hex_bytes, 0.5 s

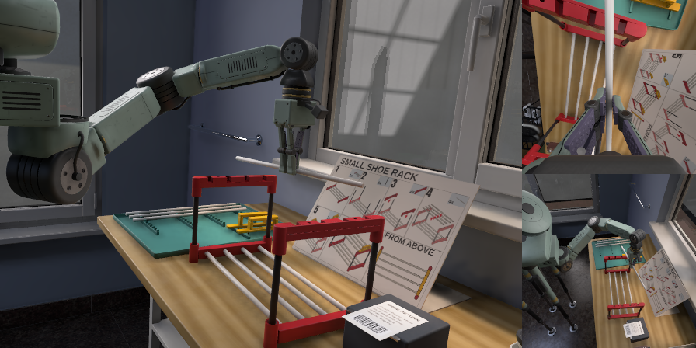R 79 148 962, 1 100 -2, 75 0 66, 10. Base. Camera 1200, 1 18 98, 100 -7 0

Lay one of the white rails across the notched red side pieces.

4A16EB8CB8187FFAAFFF7800800800
